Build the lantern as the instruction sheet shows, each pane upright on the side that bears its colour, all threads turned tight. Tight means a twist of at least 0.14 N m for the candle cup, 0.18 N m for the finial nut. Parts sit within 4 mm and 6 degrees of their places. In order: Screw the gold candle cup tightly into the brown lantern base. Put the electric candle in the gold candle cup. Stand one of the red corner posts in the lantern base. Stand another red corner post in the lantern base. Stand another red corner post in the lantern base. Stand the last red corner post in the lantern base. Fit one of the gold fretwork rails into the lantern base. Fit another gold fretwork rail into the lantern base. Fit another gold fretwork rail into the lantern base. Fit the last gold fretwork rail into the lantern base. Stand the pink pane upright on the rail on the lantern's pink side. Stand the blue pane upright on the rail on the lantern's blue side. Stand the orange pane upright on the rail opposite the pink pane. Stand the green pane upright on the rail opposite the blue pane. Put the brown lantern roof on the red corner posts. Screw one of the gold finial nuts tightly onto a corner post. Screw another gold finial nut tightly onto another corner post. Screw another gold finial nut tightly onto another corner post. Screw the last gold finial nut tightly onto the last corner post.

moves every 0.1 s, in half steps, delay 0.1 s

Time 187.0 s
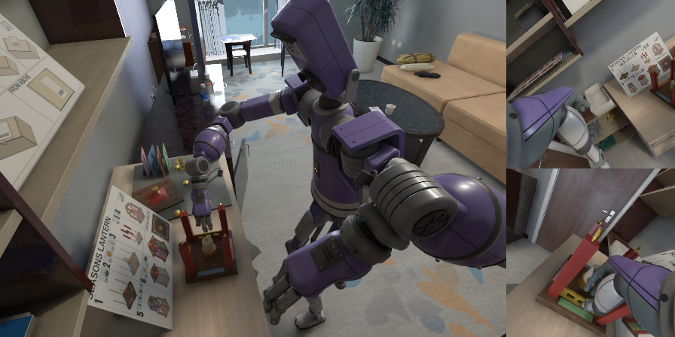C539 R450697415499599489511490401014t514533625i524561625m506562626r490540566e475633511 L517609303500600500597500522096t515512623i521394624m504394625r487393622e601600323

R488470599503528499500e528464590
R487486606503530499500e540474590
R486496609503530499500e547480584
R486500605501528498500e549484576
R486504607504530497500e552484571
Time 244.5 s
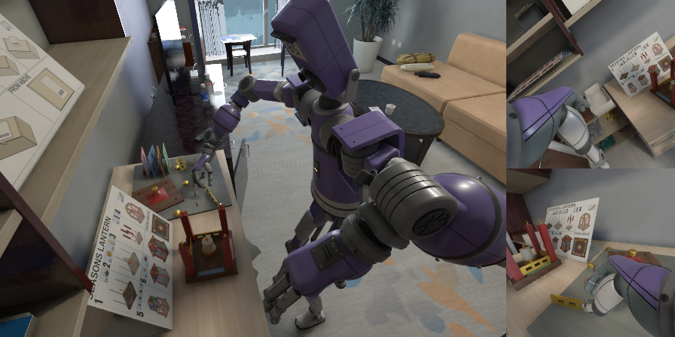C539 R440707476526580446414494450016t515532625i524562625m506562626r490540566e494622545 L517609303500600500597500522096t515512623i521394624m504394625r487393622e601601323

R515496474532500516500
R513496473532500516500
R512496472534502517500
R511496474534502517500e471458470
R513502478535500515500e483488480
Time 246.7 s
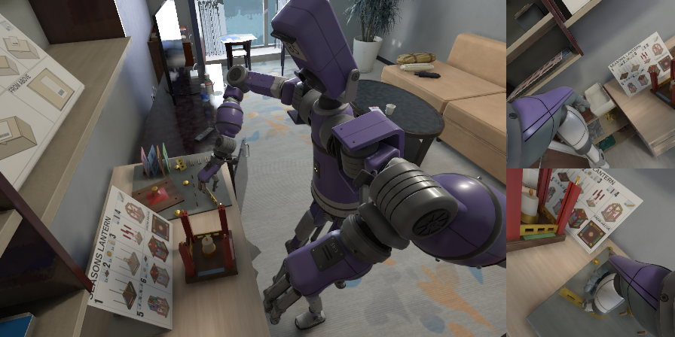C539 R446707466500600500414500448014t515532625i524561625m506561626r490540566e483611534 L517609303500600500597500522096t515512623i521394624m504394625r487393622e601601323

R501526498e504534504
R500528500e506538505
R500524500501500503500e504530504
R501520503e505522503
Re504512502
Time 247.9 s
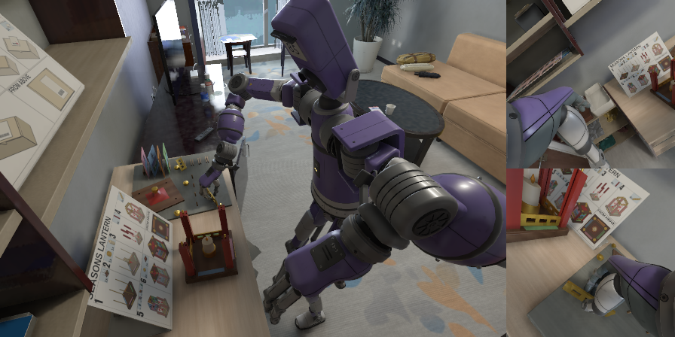C539 R446714465500600500414500448014t515533625i524561625m506561626r490540566e484619535 L517609303500600500597500522096t515512623i521394624m504394625r487393622e601601323

Rt500506499i499498500
Rt501506499i499497499m499497500
Ri499497499
Ri499497500m499497500
Ri499498500m499497500
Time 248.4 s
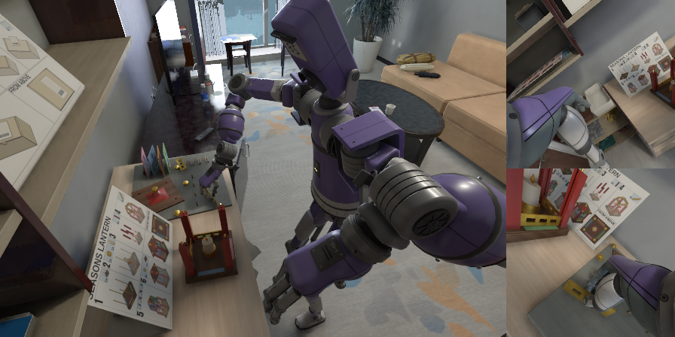C539 R446714465500600500414500448002t516540624i522557625m504557626r490540566e484619535 L517609303500600500597500522096t515512623i521394624m504394625r487393622e601601323

Rt500503499i499498500
Rt500505499i499496499m500496499
Rt500506498i499495498m500495498
Rt500507498
Ri500495498m501496498
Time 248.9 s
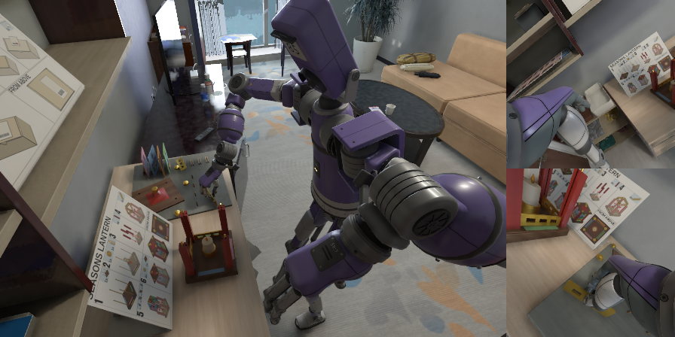C539 R446714465499600500414500448000t515540624i521555625m503555626r490540566e484619535 L517609303500600500597500522096t515512623i521394624m504394625r487393622e601601323

R500498500
R500488500e506498510
R500476500e512498515
R502470501e513494518
R500472500e509492513
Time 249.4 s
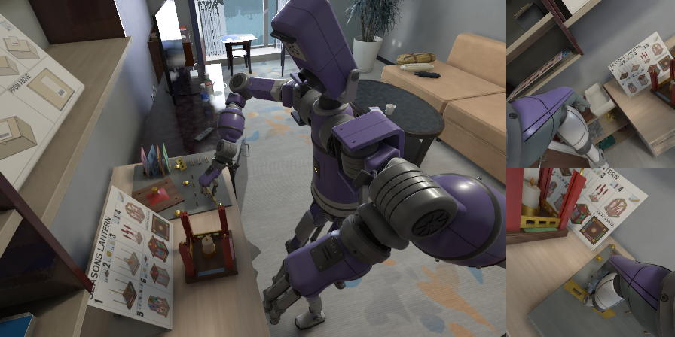C539 R446711466499600500414500448000t515540624i521555625m504555626r490540566e486618537 L517609303500600500597500522096t515512623i521394624m504394625r487393622e601600323

R500484500e505496507
hold
hold
hold
R500484500e507498508
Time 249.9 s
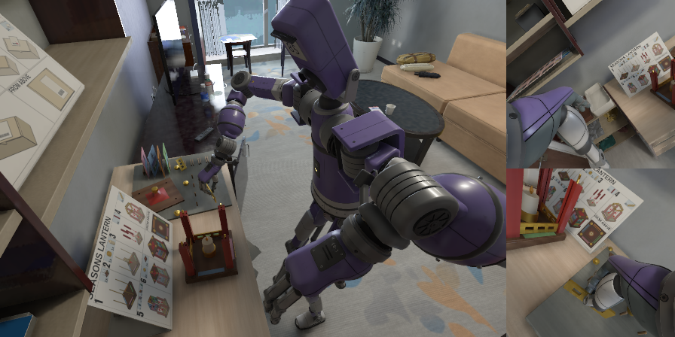C539 R446708466500600500414500448000t515540624i521555625m504555626r490540566e487618538 L517609303500600500597500522096t515512623i521394624m504394625r487393622e601601323

R500462500e512492515
R500434500
R500414500
R500396500
R500392500
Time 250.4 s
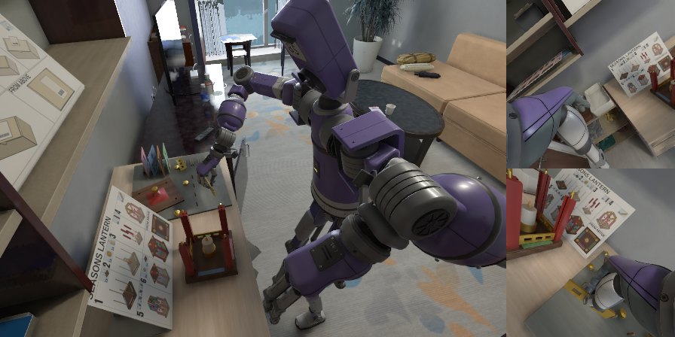C539 R446693466499600500414499448000t515540624i521555625m504555626r490540566e491611543 L517609303500600500597500522096t515512623i521394624m504394625r487393622e601601323

R500388500e522450518
R500388500e521450513
R500386496
R504392487
R509396469500504500500
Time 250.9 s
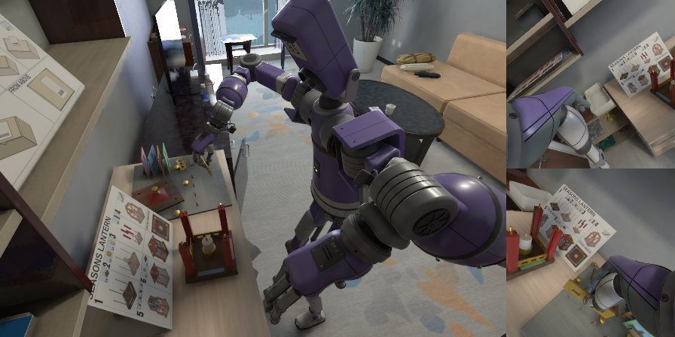C539 R446664465499600500414499448000t515540624i521555625m504554626r490540566e496600546 L517609303500600500597500522096t515512623i521394624m504394625r487393622e601600323

R516404450500508500500e479448470
R522428428500510500500e463442448
R527448411500512500500e452440427
R531472402500514500500e446448408
R534484396499514502500e447452395
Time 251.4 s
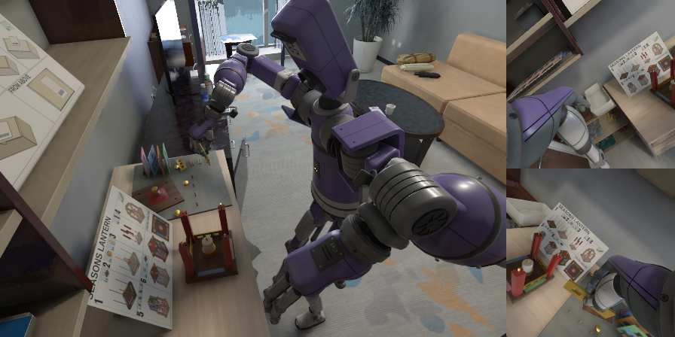C539 R452644448499600500410499456000t515540624i521555625m504554626r490540566e486585531 L517609303500600500597500522096t515512623i521394624m504394625r487393622e601601323

R536496393499514502500e449462383
R533500394499514502500e457468380
R535502395499514502500e469472370
R535504395499514502500e478480370
R535512395499514502500e486490368
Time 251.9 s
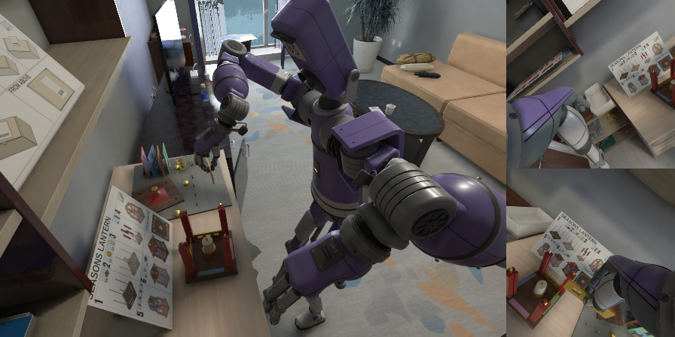C539 R461643420498600500405498468000t515540624i521555625m504554626r490540566e477577498 L517609303500600500597500522096t515512623i521394624m504394625r487393622e601600323

R533528398499514502500e491504370
R529550412499512502500e496518384
R524572429499508502500
R517586453499506502500
R509586473
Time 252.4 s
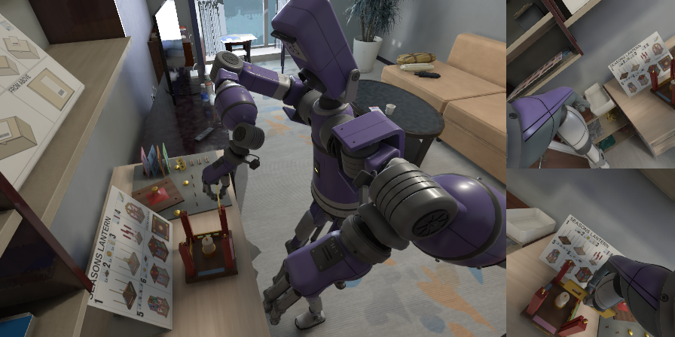C539 R468655397496600501403497478000t515540624i521555625m504554626r490540566e475583470 L517609302500600500597500522096t515512623i521394624m504394625r487393622e601601323

R504570488
R502544496
R500522500e500508491
hold
hold
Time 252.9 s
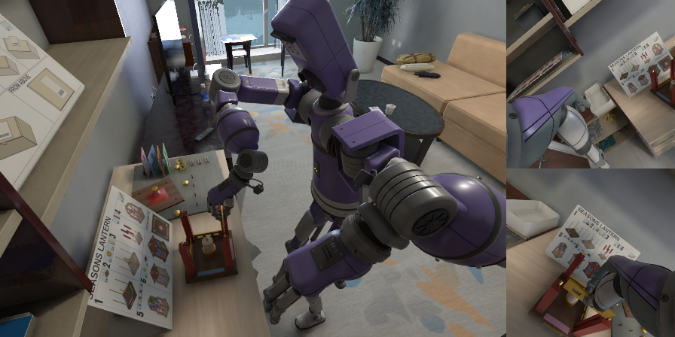C539 R469669395496600500402496479000t515540624i521555625m504554626r490540566e474590465 L517609303500600500597500522096t515512623i521394624m504394625r487393622e601601323

hold
R500500500
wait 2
R500502500500498500500
R503502499500496500500
R502504501
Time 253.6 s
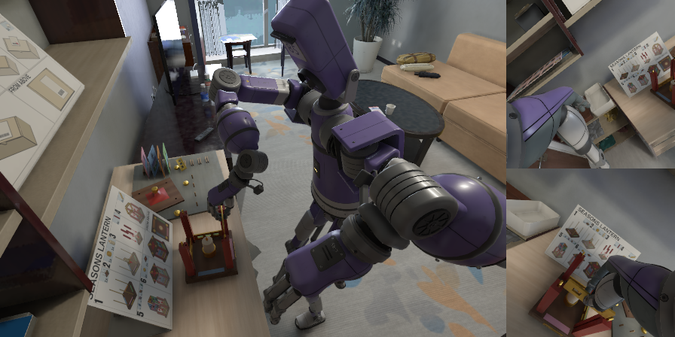C539 R469669395496600500403496478000t515540624i521555625m504554626r490540566e474590466 L517609303500600500597500522096t515512623i521394624m504394625r487393622e601601323

R500504500
hold
hold
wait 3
R500500500500498500500
hold
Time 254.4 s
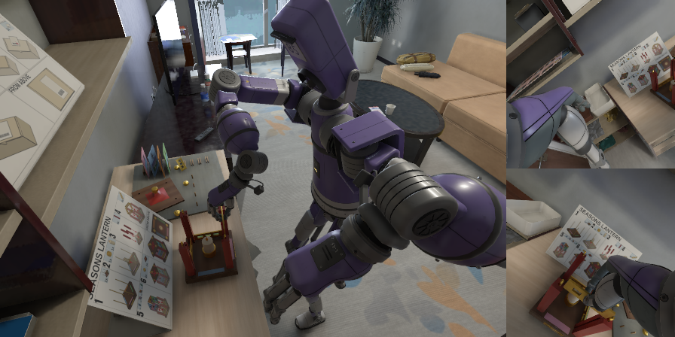C539 R469669395496600500403496477000t515540624i521555625m504554626r490540566e473590466 L517609303500600500597500522096t515512623i521394624m504394625r487393622e601601323

hold
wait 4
R500504500
R500506500
R500508500
R500508500
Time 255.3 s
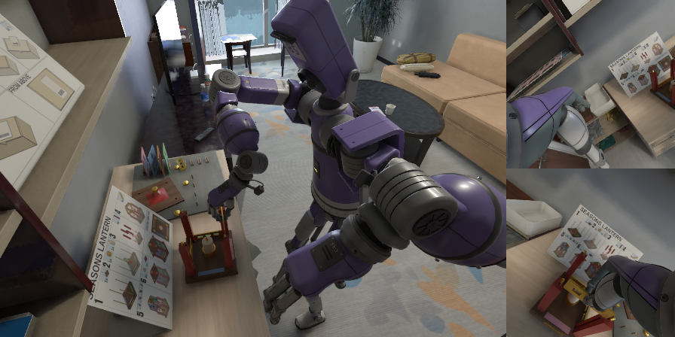C539 R469670395496600500403496476000t515540624i521555625m504554626r490540566e473591466 L517609303500600500597500522096t515512623i521394624m504394625r487393622e601601323

hold
R500504500
hold
hold
hold
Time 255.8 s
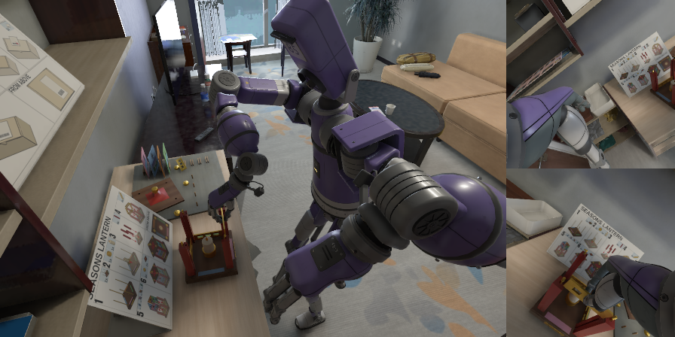C539 R469671395496600500403496476000t515540624i521555624m504554626r490540566e473592466 L517609303500600500597500522096t515512623i521394624m504394625r487393622e601601323

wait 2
R500494500
R500488500
R500486500
R500486500
hold
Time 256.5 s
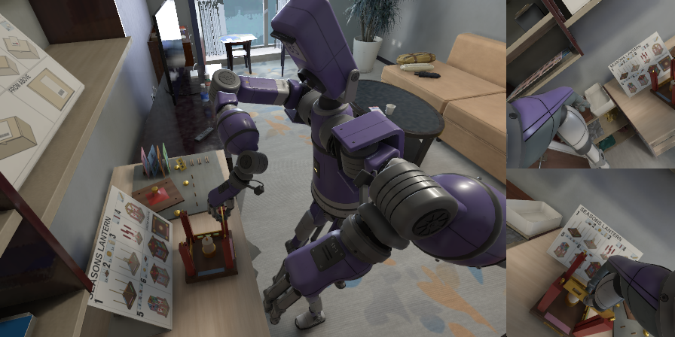C539 R469669395496600500403496476000t515540624i521555624m504554626r490540566e473590466 L517609303500600500597500522096t515512623i521394624m504394625r487393622e601601323

hold
hold
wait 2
R501502498504500500500
R499504497509500500500
R499504497
